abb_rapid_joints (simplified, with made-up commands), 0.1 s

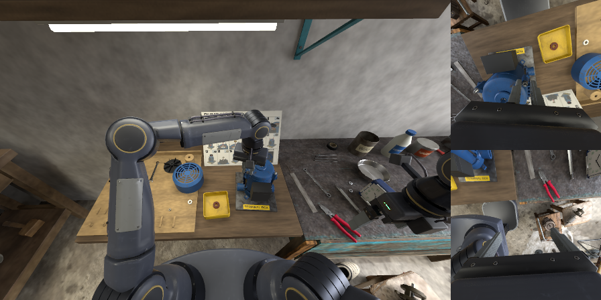R joints -28 -40 -24 115 -36 104 1, 173 -380 1172, 0 0 -100, 0 -100 0, 104. L joints -18 53 47 79 -47 84 -127, 414 -102 1073, 0 0 -100, 32 95 0, 18. Torso joints 561. Base. Camera 52 -4 1575, 69 -2 -73, -3 -100 0
T_ROB_R: MoveAbsJ [-28.2,-40.0,-23.5,114.5,-36.0,103.9,1.5], v10, fine, tool0;
T_ROB_R: g_MoveTo 104.0;
T_ROB_L: MoveAbsJ [-17.8,52.9,46.7,79.5,-46.7,83.6,-126.5], v10, fine, tool0;
T_ROB_L: g_MoveTo 18.0;
Set_torso [560.8];
Set_base [0.0,0.0,0.0];

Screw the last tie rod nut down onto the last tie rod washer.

T_ROB_R: MoveAbsJ [-28.2,-40.0,-23.6,114.5,-36.0,103.8,1.4], v10, fine, tool0;
T_ROB_L: MoveAbsJ [-18.0,52.9,46.7,79.3,-46.6,83.8,-126.3], v10, fine, tool0;
T_ROB_L: g_MoveTo 25.1;
Set_base [-0.1,-0.1,0.0];
